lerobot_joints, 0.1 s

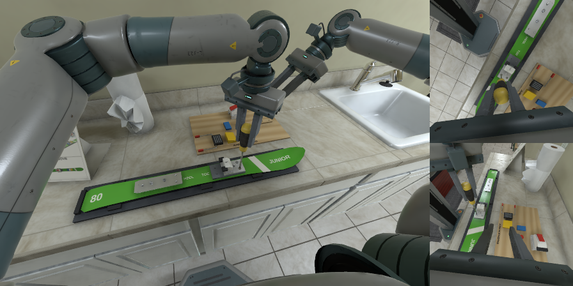R joints 110 67 -100 94 -45 78 -64, 577 -328 228, 0 66 -75, 100 -1 0, 44. L joints 106 -7 -84 94 -75 92 -129, 438 -188 191, 0 -1 -100, 78 62 0, 29. Torso joints 713. Base. Head -14 46. Camera 134 -23 525, 67 -16 -72, -23 -97 0
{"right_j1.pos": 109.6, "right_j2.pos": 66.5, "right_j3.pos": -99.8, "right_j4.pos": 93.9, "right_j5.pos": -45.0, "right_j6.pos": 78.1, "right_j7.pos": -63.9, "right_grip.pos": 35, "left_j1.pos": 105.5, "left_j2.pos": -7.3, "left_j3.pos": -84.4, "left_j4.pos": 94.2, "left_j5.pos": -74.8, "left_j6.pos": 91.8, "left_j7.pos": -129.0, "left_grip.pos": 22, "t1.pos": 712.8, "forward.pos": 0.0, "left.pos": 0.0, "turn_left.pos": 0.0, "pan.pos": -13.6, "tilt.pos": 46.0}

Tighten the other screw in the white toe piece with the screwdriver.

{"right_j1.pos": 109.6, "right_j2.pos": 66.6, "right_j3.pos": -99.8, "right_j4.pos": 94.0, "right_j5.pos": -45.0, "right_j6.pos": 78.1, "right_j7.pos": -63.9, "right_grip.pos": 35, "left_j1.pos": 108.2, "left_j2.pos": -7.1, "left_j3.pos": -86.6, "left_j4.pos": 94.2, "left_j5.pos": -72.5, "left_j6.pos": 89.4, "left_j7.pos": -97.8, "left_grip.pos": 0, "t1.pos": 712.9, "forward.pos": 0.0, "left.pos": 0.0, "turn_left.pos": 0.0, "pan.pos": -13.5, "tilt.pos": 45.8}
